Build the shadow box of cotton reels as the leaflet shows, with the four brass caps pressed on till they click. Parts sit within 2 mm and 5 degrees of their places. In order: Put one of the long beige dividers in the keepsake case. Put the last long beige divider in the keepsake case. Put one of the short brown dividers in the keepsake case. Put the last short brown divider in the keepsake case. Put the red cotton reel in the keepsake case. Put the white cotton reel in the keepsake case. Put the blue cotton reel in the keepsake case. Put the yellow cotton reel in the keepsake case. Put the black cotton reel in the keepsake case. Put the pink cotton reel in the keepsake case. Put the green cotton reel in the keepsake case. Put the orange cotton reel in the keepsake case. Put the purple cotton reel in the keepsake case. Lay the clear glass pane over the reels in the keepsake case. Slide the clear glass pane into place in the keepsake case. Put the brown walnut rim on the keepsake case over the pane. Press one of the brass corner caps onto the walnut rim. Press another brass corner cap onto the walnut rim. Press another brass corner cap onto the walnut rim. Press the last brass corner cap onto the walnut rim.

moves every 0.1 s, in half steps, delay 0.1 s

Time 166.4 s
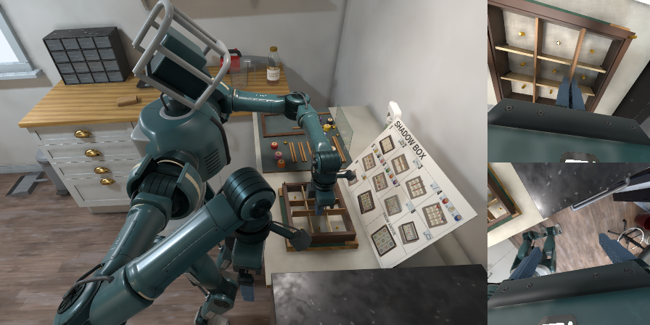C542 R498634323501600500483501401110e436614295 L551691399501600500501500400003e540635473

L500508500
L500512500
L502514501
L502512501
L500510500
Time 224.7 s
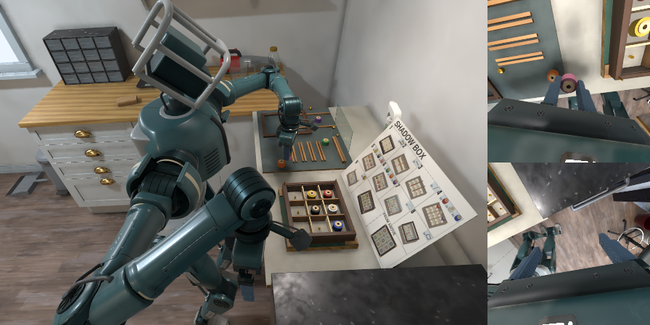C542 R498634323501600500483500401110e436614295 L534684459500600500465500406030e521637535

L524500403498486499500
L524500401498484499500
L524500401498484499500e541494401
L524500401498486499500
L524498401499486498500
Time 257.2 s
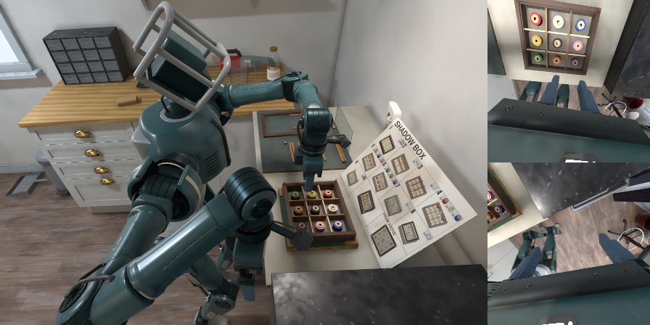C542 R498634323501600501483501401110e436614296 L539654398500600500486500401037e538614472

L523500571500536500500
L523502573502536501500e499498570
L523500573502536499500e492488571
L521498573501536498500e491496568
L523500573500536500500
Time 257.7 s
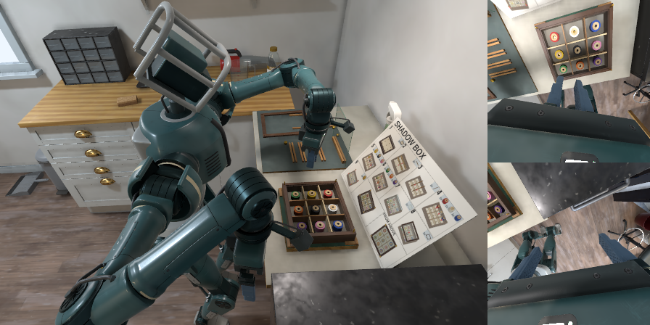C542 R498634323501600501483501401110e437614296 L544653417500600500457500410023e538612492

R500500500 L525500572502534501500
L527500572502534501500
L528500570500536500500e480498561
L532500571500536500500e477494560
L537500573501536498500e479502552
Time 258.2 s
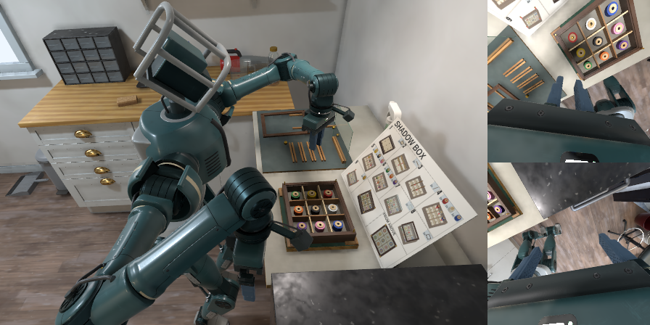C542 R498634323501600501483501401110e436614296 L552653439500600500426500432023e534614510

L546500573502536499500e480510546
L550500573502536501500e483512539
L557500570500536500500
L567500571501536498500
L574500569501534498500
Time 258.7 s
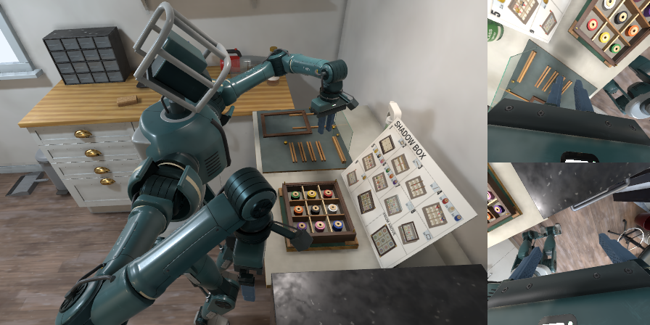C542 R498634323501600501483501401110e436614296 L565653459501600500408501461023e529617522

L581500565500532500500
L580502560500530500500
L577506557502530499500
L565514548501524498500
L547524532501518498500
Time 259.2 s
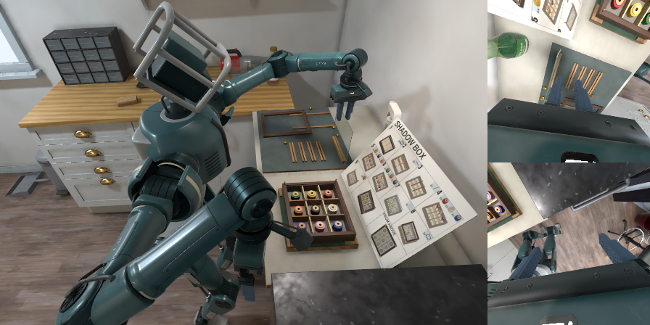C542 R498634323501600500483501401110e436614296 L586654477501600500400501490023e529618522

L528528518501510498500
L511524505
L502516501
hold
hold
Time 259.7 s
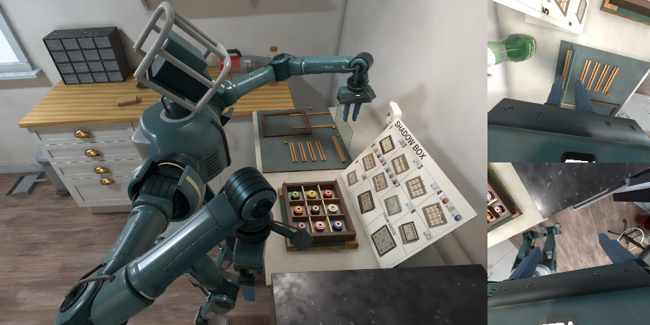C542 R498634323501600500483501401110e436614296 L593660482501600500400501499023e530621521

L501500498
hold
hold
hold
L500502506e498490506
L500508515e494494513
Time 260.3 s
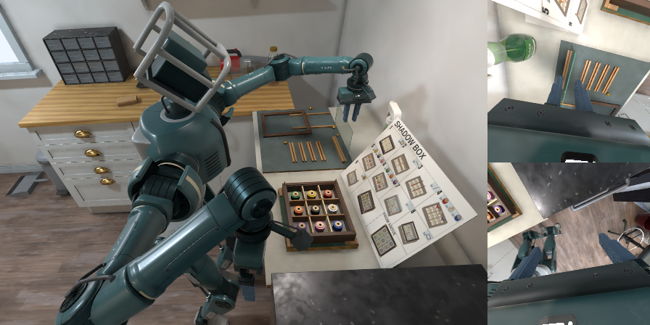C542 R498634323501600500483501401110e437614296 L593660482501600500400501499023e530621521

L499514527501500498500
L498520535
L501524534
L501524525
L501520513
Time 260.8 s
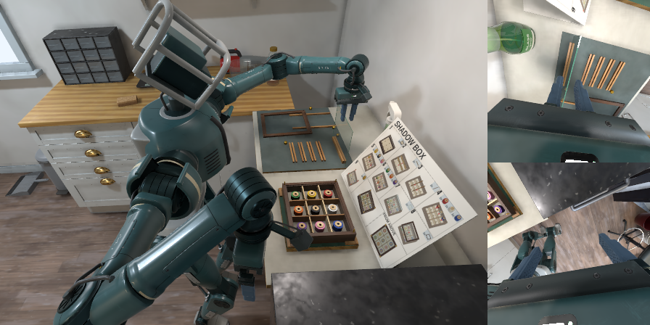C542 R498634323501600500483501401110e436614296 L593664489502600501400502499023e528622526

L499514504
hold
hold
L500500500501502498478
hold
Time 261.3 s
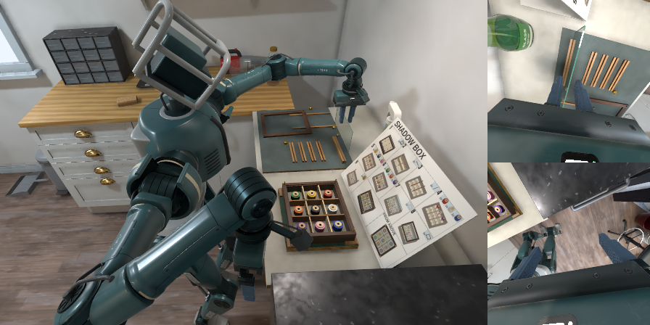C542 R498634323501600501483501401110e436614296 L593667491502600501400502499023e527623527

L500500500500500500500
hold
L500498500
L500492500
L500484500
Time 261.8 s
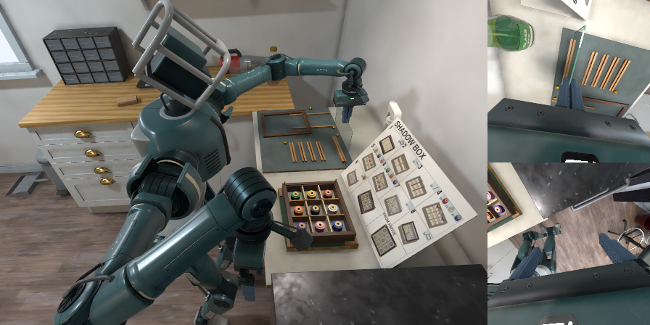C542 R498634323501600500483501401110e436614296 L593667491503600501400503499002e527623528

L500468500
L500458500
L498454499
L498460499
L501472498
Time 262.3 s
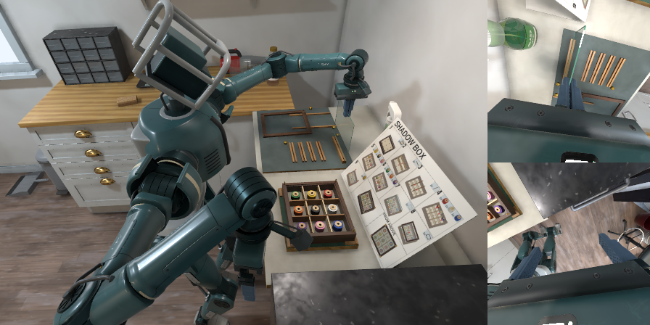C542 R498634323501600500483501401110e436614296 L593660491502600501400502499002e527620526

L501484498
L500492500
hold
hold
hold
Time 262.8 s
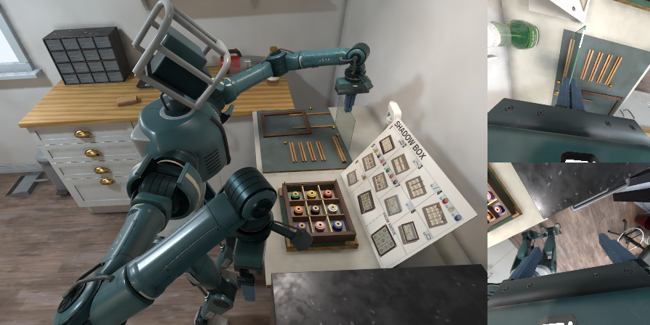C542 R498634323501600500483501401110e436614296 L593655491502600501400502500002e528618525

B496500500
B486500500
B473500500
R493498502500500500500 B460500500
B450500500
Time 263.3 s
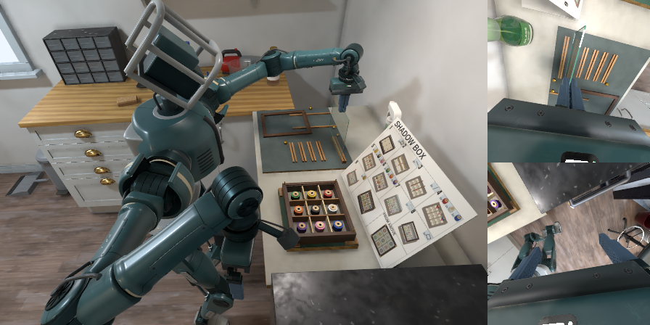C542 R490635325500600501483501401110e431614297 L585655492502600501400502500002e522618527

B444500500
B440499500
B441499500
B446500501
B454500501
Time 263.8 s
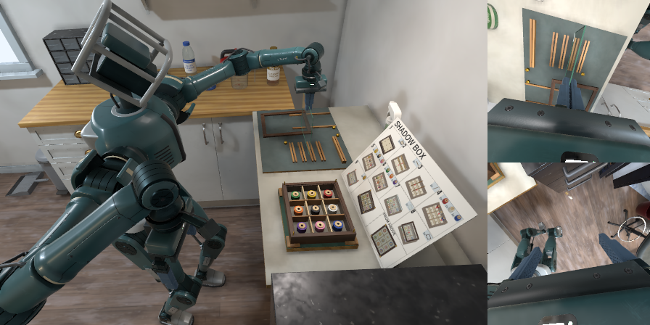C542 R458634330501600501483501401110e400613302 L553654498503600501400503500002e491618532

B464500500
B477500500
B490500500
hold
hold
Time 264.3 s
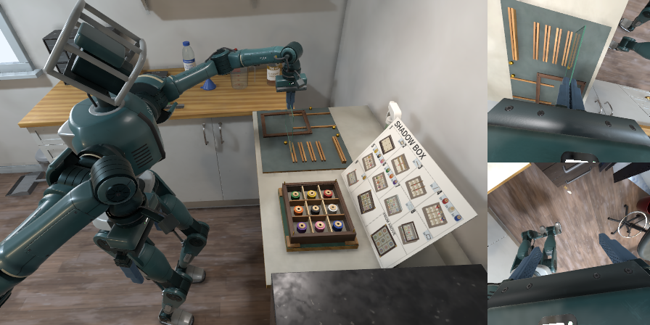C542 R444634333501600500483501401110e383613305 L539654501503600501400503499002e474618535

hold
hold
hold
hold
hold
Le498486499
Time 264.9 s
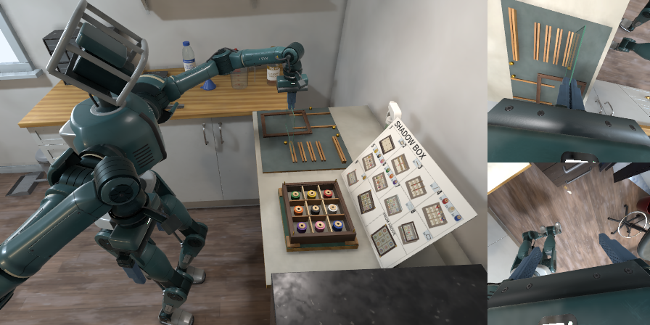C542 R445634333500600501483501401110e384613305 L540655500502600501400502499002e474618535

Le494470500
Le492464500
Le492468500
L500498500e492468498
Le493466494
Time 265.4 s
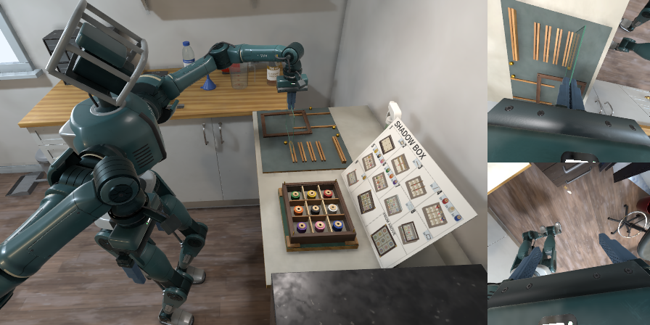C542 R445634333500600501483501401110e383613305 L539655500502600501400502499002e473612535

Le491466493
Le492466491
Le493464488
L501496498498498499500e492472491
L501494490496496499500e497486495
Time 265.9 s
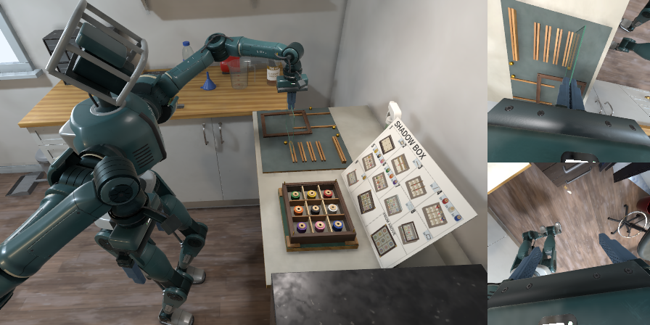C542 R445634333500600501483501401110e383613305 L539655500502600500400502499002e471602533

L502494480490494499500e499496498
L502492463482490499500
L502486449476484497500
L504480437470480497500
L504478428465478500500
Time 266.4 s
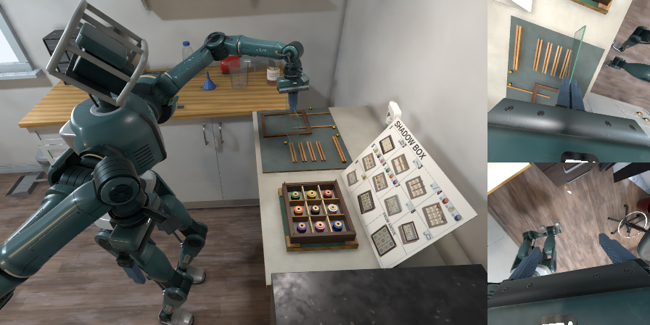C542 R445634333500600501483501401110e383613305 L540652491505599485401503488002e470601533

L503478426462478502500
L503478426464478502500
L503474424463478504500
L504476420463478506500
L506478421464478508500e509506492
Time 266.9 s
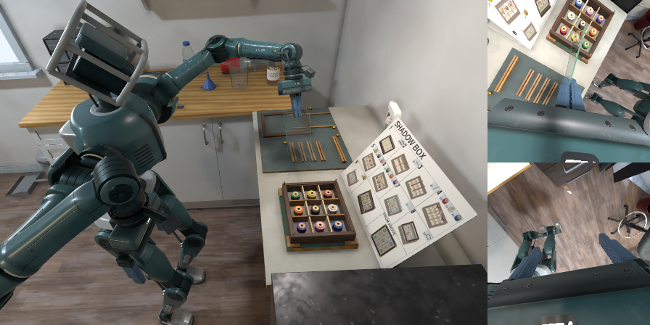C542 R445634333500600501483501401110e383613305 L541646470509588453406493468002e471604533

L507480419464478508500e509506492
L505486416464478508500e508512494
L506490414464478508500
L506494412464478508500
L507500410464478508500
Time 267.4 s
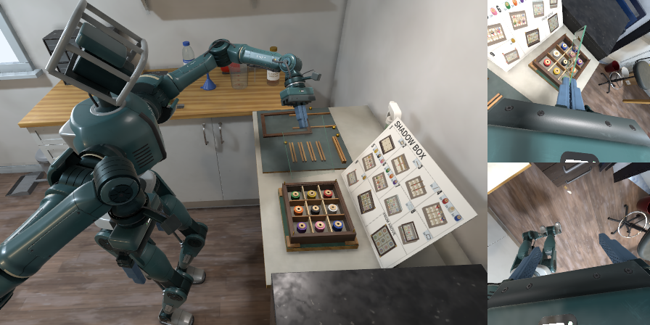C542 R445634333500600501483501401110e383613305 L543642446516568428416471454002e474607531

L505508410466478511500
L505516412466476511500
L503520418468474511500
L498528418468474511500
L497534424470472510500
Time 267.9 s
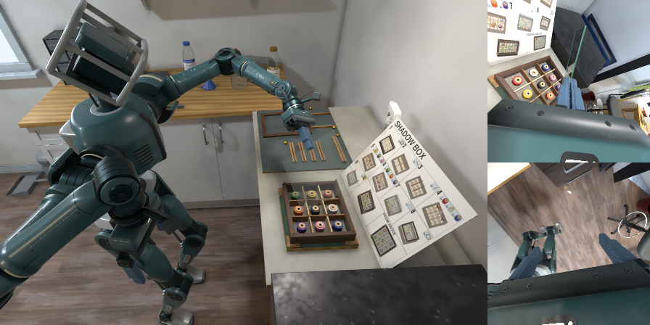C542 R445634333500600501483501401110e383613305 L545646422529544415432447449002e479614526

L495538432470472510500
L492540440472470511500
L488544449473470513500
L487542459476468512500e513502454
L487544467476468512500e513512454
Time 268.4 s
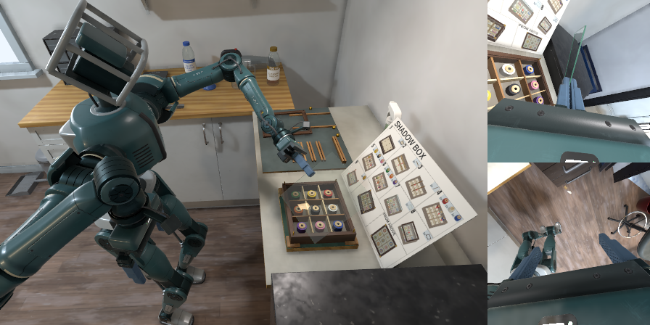C542 R445634333500600501483501401110e383613305 L542657405550525417454427450002e483615515

L488540478478468512500e513518456
L486536483477466514500
L486534492480464513500
L486530498482466513500e508542471
L487526502482466513500e507546477
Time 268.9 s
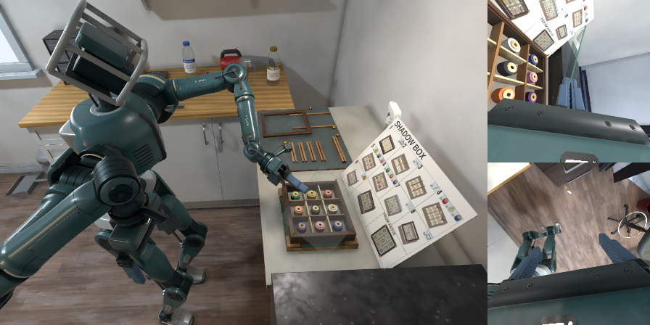C542 R445634333500600501483501401110e383613305 L539668400573518434480413455002e487620502

L488522507482464513500e504536470
L487518509480464513500e503532468
L486516513480464511500e501534473
L485512516480464511500e500532471
L485510516480464511500e499530468
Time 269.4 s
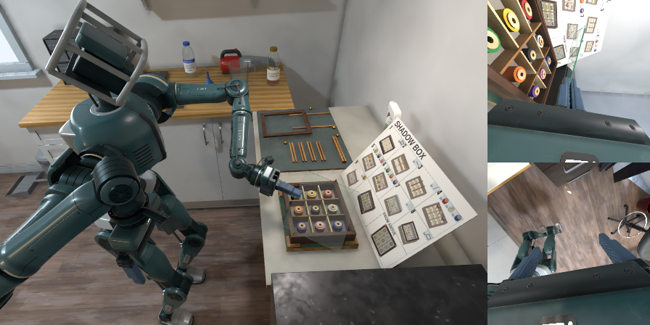C542 R445634333500600501483501401110e383613305 L535674403590519460506405470002e488631494

L483506516483464510500
L480504519483464508500
L477502521482466505500
L476502518484468506500
L477502514488474505500
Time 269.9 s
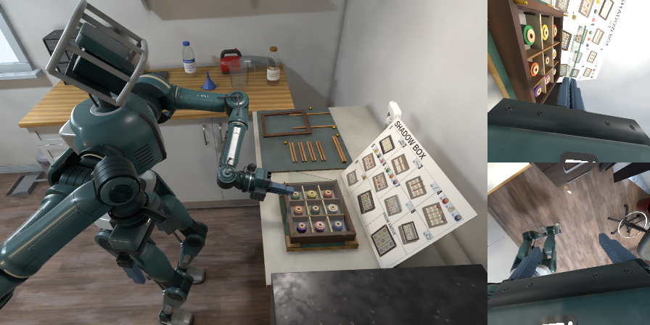C542 R445634333500600501483501401110e383613305 L530675408597523489522403491002e487639486

L483500510491480502500
L490500507494488500500
L494498505496494499500
hold
hold
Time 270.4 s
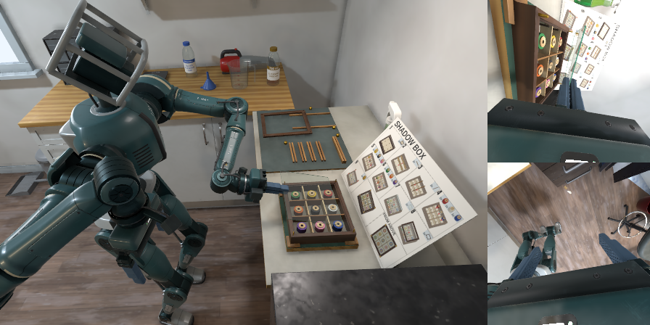C542 R445634333500600501483501401110e383613305 L526675410597525501525403500002e486643482

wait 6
L502498499
hold
hold
hold
L498508499499500496500
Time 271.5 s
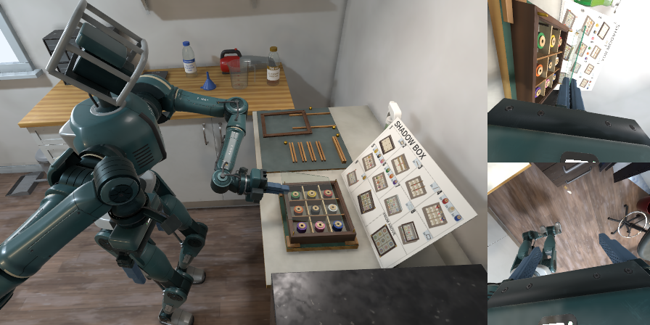C542 R445634333500600501483501401110e383613305 L527675410597525501525403500002e486643482

L496516499498500491500
L496526499499498489500e495514488
L496532499499498487500e494518486
L496534499498500485500e492524485
L496536499498500485500
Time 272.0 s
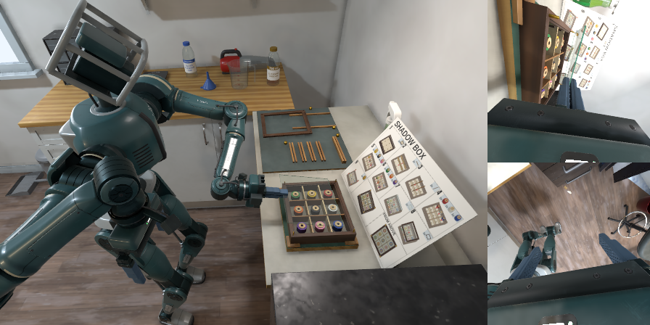C542 R445634333500600501483501401110e383613305 L526681410598518502518402501002e485646479

L496530499499500487500
L496526499498500491500
L499516502
L499512502501500498500
hold
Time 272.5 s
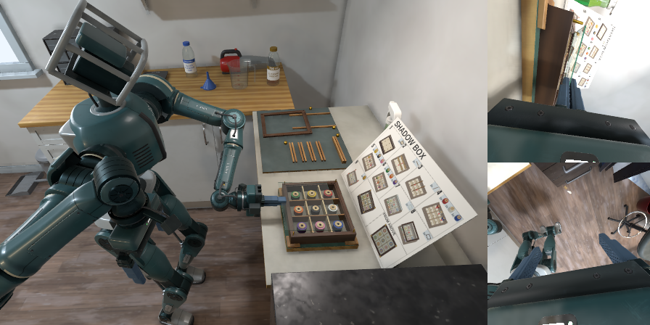C542 R445634333500600501483501401110e383613305 L525689410600509501509400503002e483652476

L498500499501500498500
L500500500
L499500502499498498500
L499500502
L499500502501498498500
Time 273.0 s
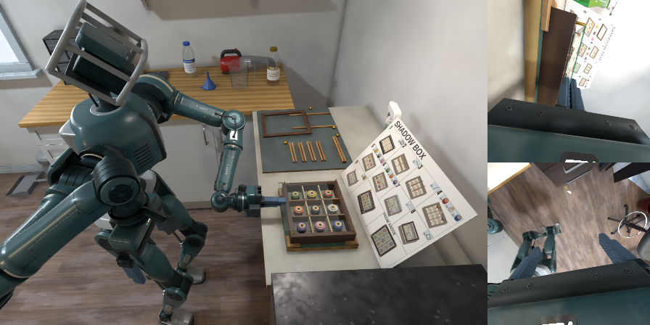C542 R445634333500600501483501401110e383613305 L525690410600508502508400503002e482653476

hold
L499500502501498498500
L499500502
L499502502501498498500
L499504502501498496500
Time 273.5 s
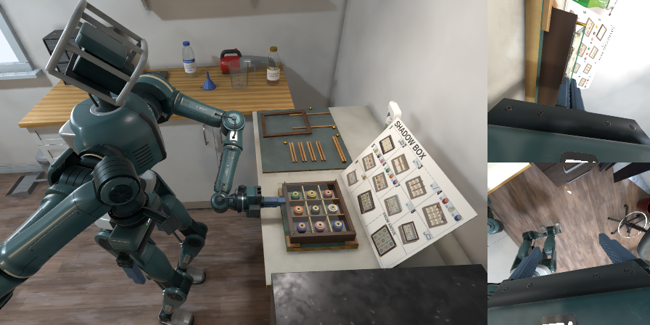C542 R445634333500600501483501401110e383613305 L525690410600507502507400502002e482653476

L499506502503498497500
L499506502
L501504502501498498500
L501502502501498498500
hold
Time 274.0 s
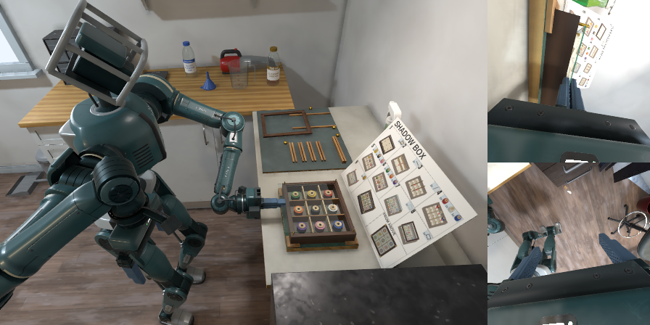C542 R445634333500600501483501401110e383613305 L525691410600505502505400501002e482654475

L499502502501498498500
L500504500499498496500
L500506500500498494500
L500506500500500494500
hold
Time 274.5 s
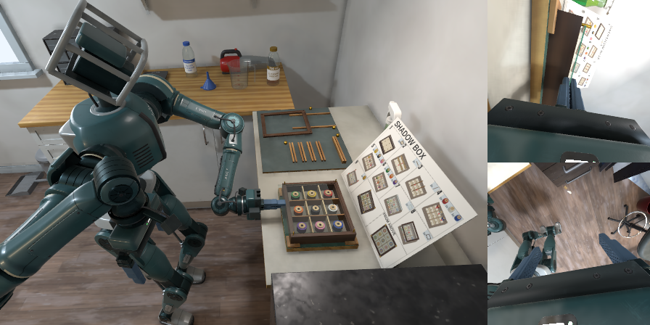C542 R445634333500600501483501401110e383613305 L525692410600503502503400500002e481655475

hold
L498500499500500500513
hold
L500500500
hold
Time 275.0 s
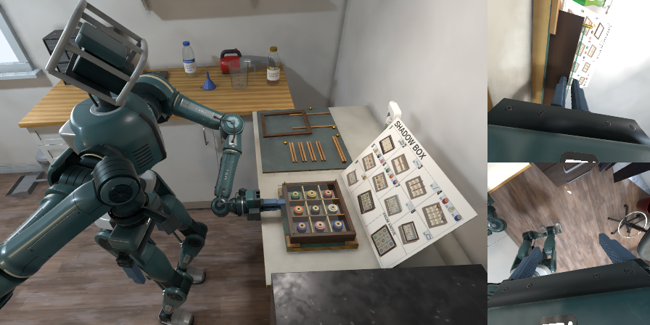C542 R445634333500600501483501401110e383613305 L525693410600501501501400500011e481656474

hold
L494502498
L488502499
L481500501
L479500500
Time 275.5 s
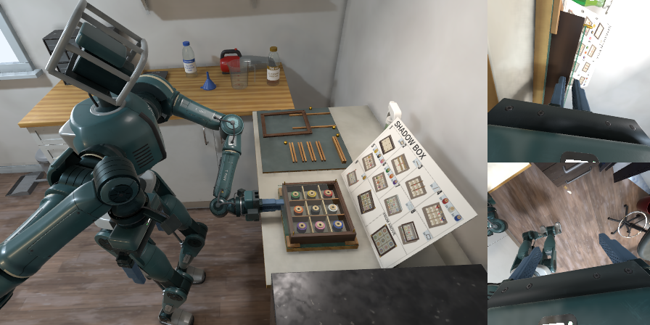C542 R445634333500600501483501401110e383613305 L523693410600501501501400500015e481656474

L483500501
L488500499e500496494
hold
L499498498
L501492498501500504500
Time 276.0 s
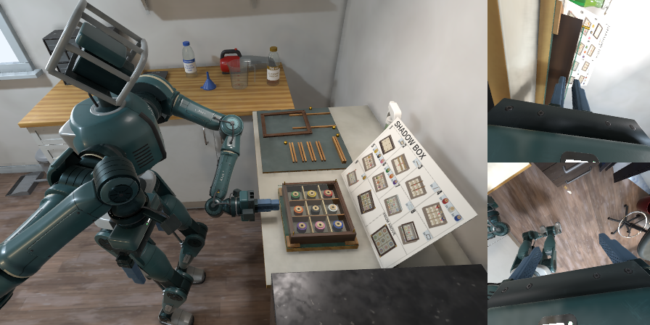C542 R445634333500600501483501401110e383613305 L520693410600501501501400500015e481656473

L502482492499500510500
L504470485499500516500
L509462482500500523500
L524474488500500529500
L541492495499500533500
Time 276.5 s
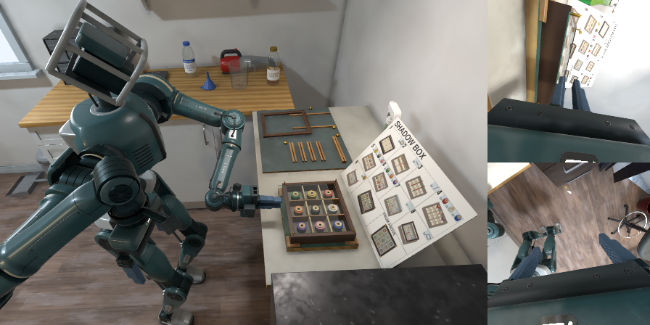C542 R445634333500600501483501401110e383613305 L521686407599516501516401501015e482652474

L544500500499502533500
L537500500499502527500
L525506499499500518500
L516512501500500515500e502496501
L510516501e501496502
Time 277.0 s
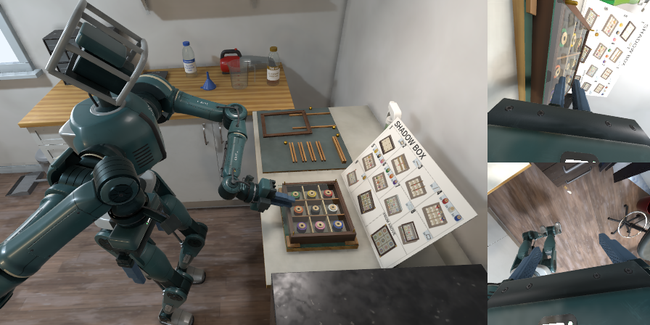C542 R445634333500600501483501401110e383613305 L531687406592540501540408501015e484648479

L504516501
L500510500
hold
L504504499
L511504499
L516506501
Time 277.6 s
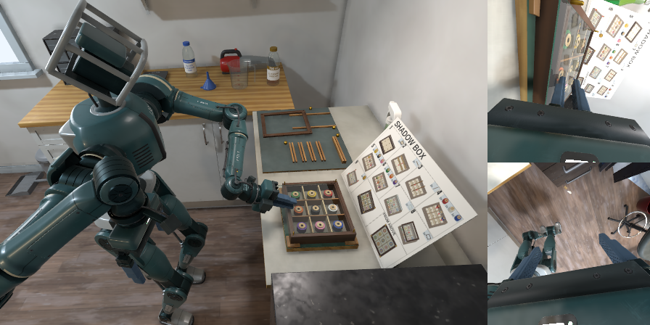C542 R445634333500600501483501401110e383613305 L532689407591541501541409501014e484648479

L518504501
L520504502
L520504502
L520504502
L520504502
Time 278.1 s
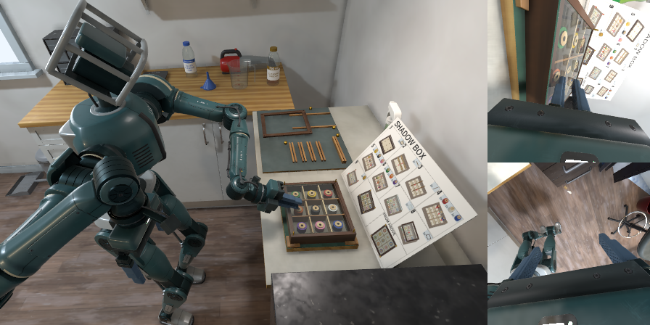C542 R445634333500600501483501401110e383613305 L536689406591541501541409501014e484647479

L516504501
L514504502
L508502500
hold
hold
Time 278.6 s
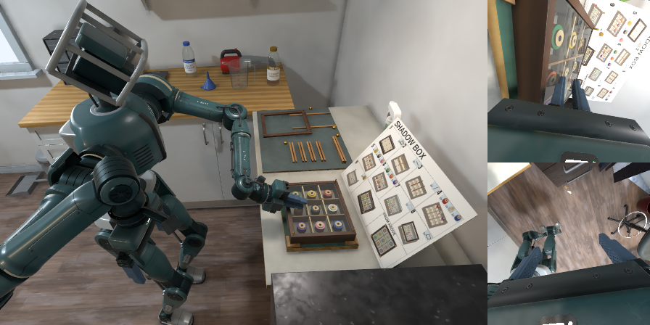C542 R445634333500600501483501401110e383613305 L540689407591542501542409501015e484648479

L500490500
L499480504
L498470522499500504500
L495468546499500510500
L491478574500500515500e512474574
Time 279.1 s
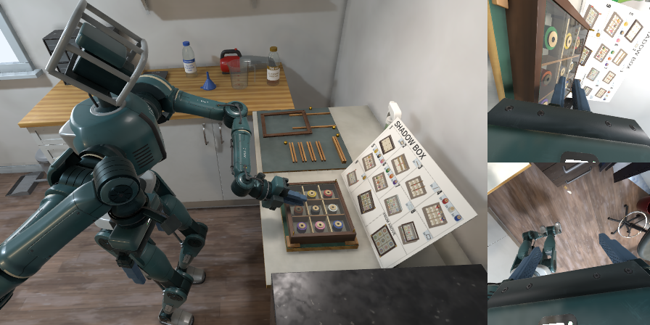C542 R445634333500600501483501401110e383613305 L540686409590543501543410501015e485646482

L487494594501500519518e506478593
L487502602500500521500e499482606
L487504604500500521500
L487506602500500521500
L487506602500498521500
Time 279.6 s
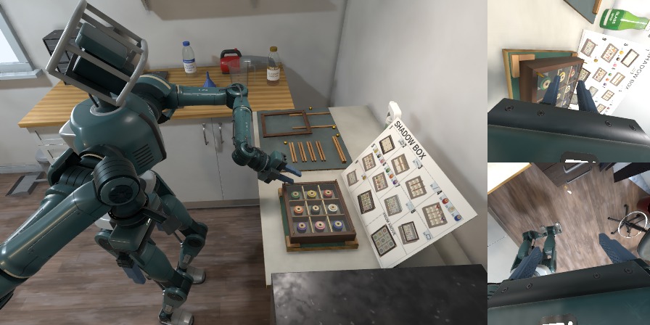C542 R445634333500600501483501401110e383614305 L537683434582558500558418501033e486640507

L487506604500498521500
L485504602500500521500e461482593
L487504602500500521500e456476587
L487504602500500521500
L485504602500500521500
